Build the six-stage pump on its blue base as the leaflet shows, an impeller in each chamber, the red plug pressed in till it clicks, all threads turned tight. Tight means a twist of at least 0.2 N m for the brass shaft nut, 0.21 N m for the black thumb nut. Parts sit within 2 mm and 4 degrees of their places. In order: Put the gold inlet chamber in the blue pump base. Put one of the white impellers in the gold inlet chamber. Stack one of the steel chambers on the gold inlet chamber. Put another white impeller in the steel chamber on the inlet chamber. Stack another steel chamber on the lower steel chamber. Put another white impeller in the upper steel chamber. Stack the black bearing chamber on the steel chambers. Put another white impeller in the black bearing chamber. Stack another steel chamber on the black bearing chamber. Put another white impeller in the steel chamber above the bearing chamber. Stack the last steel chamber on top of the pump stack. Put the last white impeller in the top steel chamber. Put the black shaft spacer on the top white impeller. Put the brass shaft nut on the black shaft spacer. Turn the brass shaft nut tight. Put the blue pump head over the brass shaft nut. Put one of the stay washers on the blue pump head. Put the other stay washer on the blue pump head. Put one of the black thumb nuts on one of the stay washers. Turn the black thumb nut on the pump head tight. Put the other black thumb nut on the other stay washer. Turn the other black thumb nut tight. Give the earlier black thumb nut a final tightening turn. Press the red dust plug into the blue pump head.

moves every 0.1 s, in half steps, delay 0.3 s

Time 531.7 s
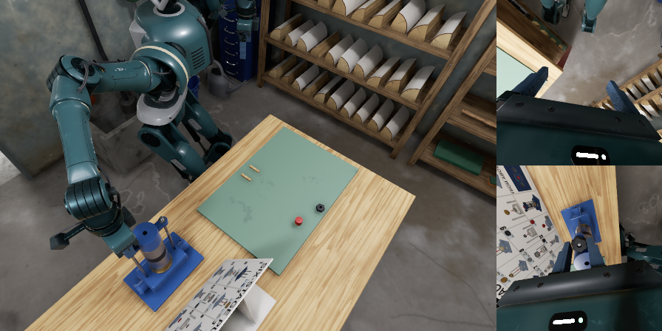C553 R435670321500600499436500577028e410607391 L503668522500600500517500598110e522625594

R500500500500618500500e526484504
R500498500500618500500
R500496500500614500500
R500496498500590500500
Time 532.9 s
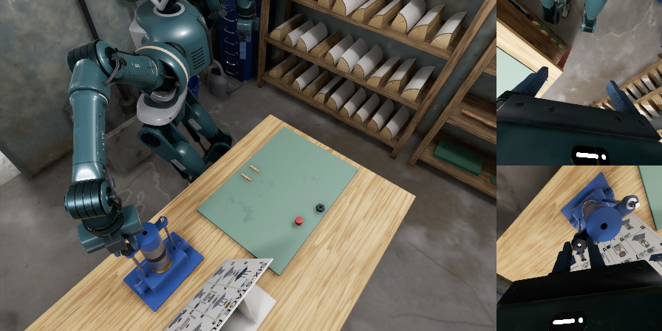C553 R435670321499600500590501544028e423598393 L503668521500600500517500598110e522625594

R500498500500420500500
R500502502500398500500
R500502502500386500500
R500500500500384500500
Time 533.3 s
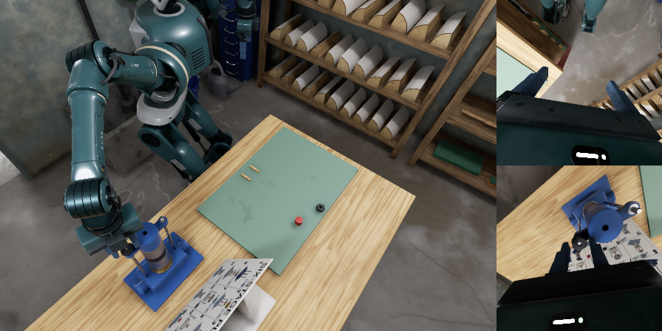C553 R435669320499600500576501564034e420600392 L503668521500600500517500598110e522625594

R500500500500384500500
R500502500500384500500
R500500500500382500500
R500500500500382502500
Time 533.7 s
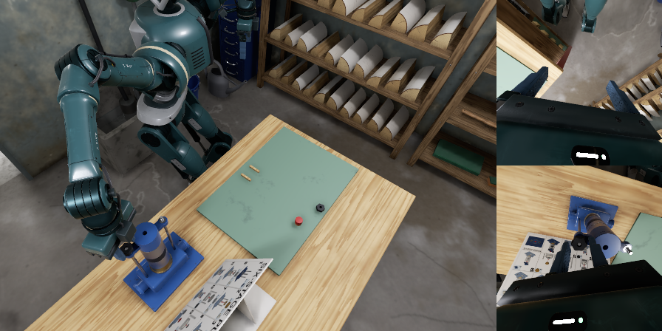C553 R435669321500600500514500599034e415602392 L503669521500600500517500598110e522625594

R500500500500382502500e473526492
R500502500500384500500
R500502500500384500500
R500500500500382500500
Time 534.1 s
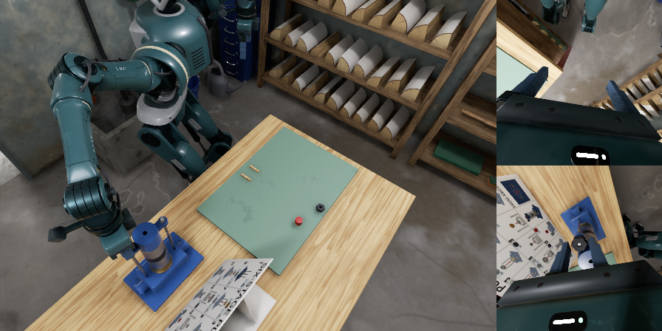C553 R435670320500600500434500575034e410606391 L503669521500600500517500598110e522625594

R502500500500382500500
R500500500500382500500
R500500500500382500500
R500500500500384500500
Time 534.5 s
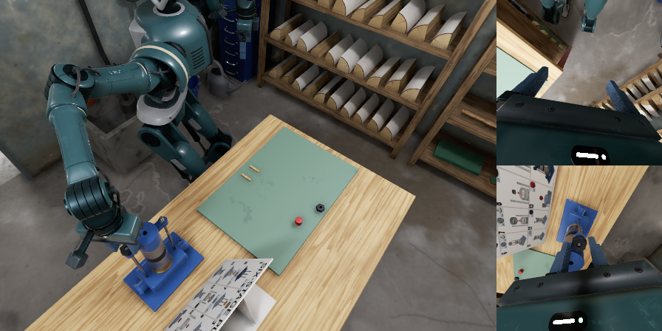C553 R435670321500600500401499488034e405613389 L503669521500600500517500598110e522625594

R500500500500384500500
R500500500500382500500
R500500500500384500500
R500500500500382500500
